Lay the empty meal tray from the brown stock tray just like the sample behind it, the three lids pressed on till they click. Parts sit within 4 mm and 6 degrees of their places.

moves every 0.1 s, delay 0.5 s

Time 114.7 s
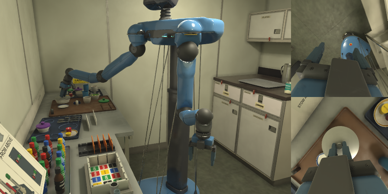C516 R320625713459590514533500594020e418574672 L565649489500600500412500548094e557613565

R522498449500491501500
R522497449500491501500
R522497449500491501500
R522498449500491500500
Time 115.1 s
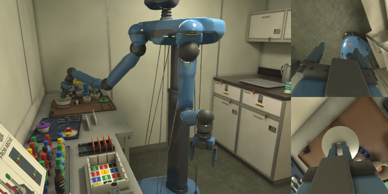C516 R330621689458590508520500598020e427588662 L566649489500600500412500548094e557613565

R521498449500492500500 L500500500
R521498449500492501500
R522498450500491501500
R522498450500491500500
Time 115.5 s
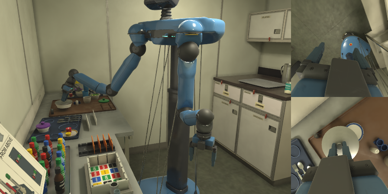C516 R338622671456590504509500600020e437597653 L566649489500600500412500548094e557613565

R522498450499491500500
R522498450499491500500
R522498450500492500500
R521498450500492501500
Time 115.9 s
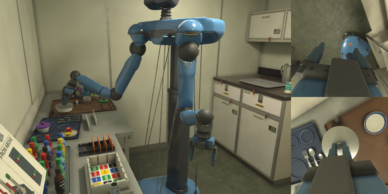C516 R347622649456590498496500600020e445603644 L566649489500600500412500548094e557613565

R522499450499491501500
R522498451499491500500
R521498454500492500500
R519499457500492500500
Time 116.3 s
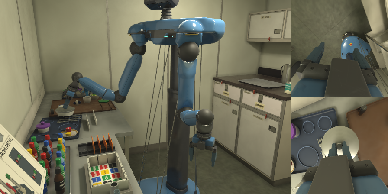C516 R357622624457590492481500598020e452606638 L566649489500600500412500548094e557613565

R516499463500493500500
R513498471500495500500
R509498480499497501500
R507498486499497501500
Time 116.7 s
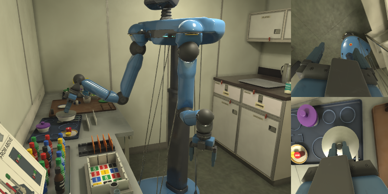C516 R366622602459590486469500595020e457607633 L566649489500600500412500548094e557613565

R505498492
R502497496
R501498499
hold
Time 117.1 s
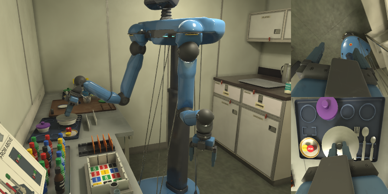C516 R372623587460590483461500592020e459608628 L566649489500600500412500548094e557613565

hold
hold
hold
hold
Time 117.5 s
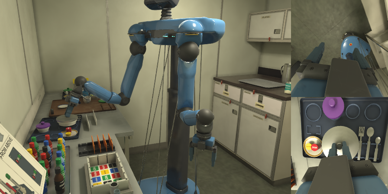C516 R373623584460590482459500591020e459608627 L566649489500600500412500548094e557613565

R501497501
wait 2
R501505500
R501511500
R501512500
R501509500
R501505500
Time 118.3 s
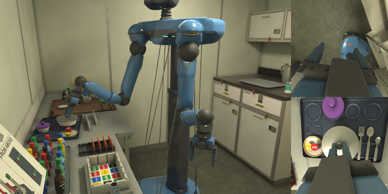C516 R373623584460590482459500591020e460608627 L566649489500600500412500548094e557613565

R501503500500500500511
hold
hold
hold
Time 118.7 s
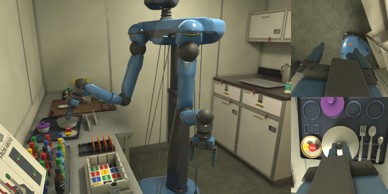C516 R373627584460590482459500591020e461608628 L566649489500600500412500548094e557613565

hold
R500501501
hold
hold
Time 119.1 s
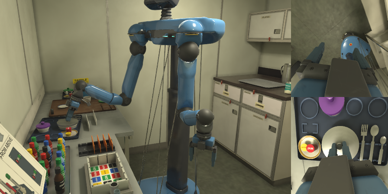C516 R373629584460590482459500591026e462609629 L566649489500600500412500548094e557613565

hold
R500490500
R499480503
R494471514501503499500
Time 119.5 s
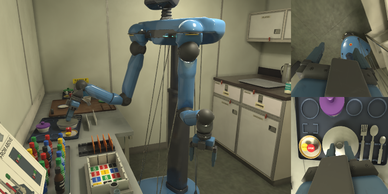C516 R374629584460590482459500591031e462609629 L566649489500600500412500548094e557613565

R488469528501505498540
R481481543501508497540
R476497554501510496540
R475506557502511495540
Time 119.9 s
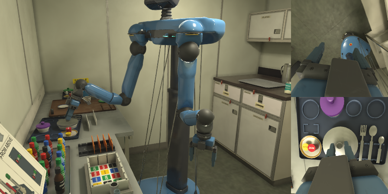C516 R374626584460590482459500591031e461608628 L566649489500600500412500548094e557613565

R475508557502511495540
R475509557501511496537
R475509557501511496500
R475509557501511496500
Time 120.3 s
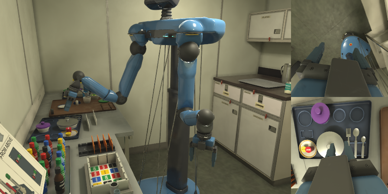C516 R367617599461591487468500595035e454606629 L566649489500600500412500548094e557613565

R475508557501511496500
R475508557501511496500
R475508556501511496500
R475508555501511496500
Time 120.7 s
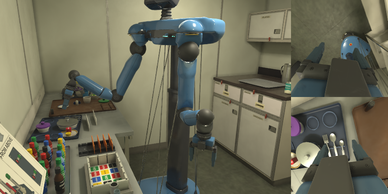C516 R357620624467594494484501599085e447604636 L566649489500600500412500548094e557613565

R476508554500510496500
R479507549500509497500
R482506542500508497500
R484505535500507497500
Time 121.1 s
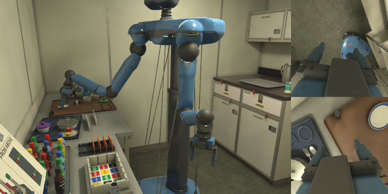C516 R346624649473596499500501600094e437598644 L566649489500600500412500548094e557613565

R487503529500506498500
R490502522500505499500
R492502516500503499500
R495501512501502500500
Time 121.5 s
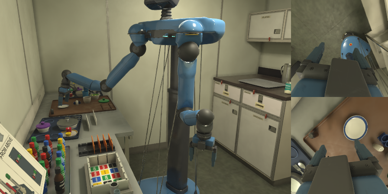C516 R336628672479598503515501599094e426589653 L566649489500600500412500548094e557613565

R497501508501502500500
R498500504500501500500
R499500502
hold
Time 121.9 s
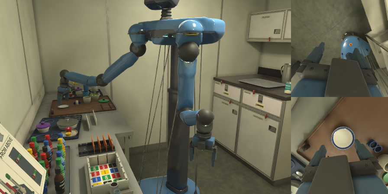C516 R332629683482598503523501597094e419580660 L566649489500600500412500548094e557613565

hold
hold
hold
hold
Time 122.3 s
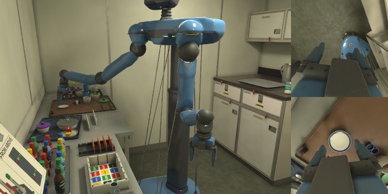C516 R330630687483598504525500597094e417576662 L566649489500600500412500548094e557613565

R499500499
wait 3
R500508500
R499517500
R499520500
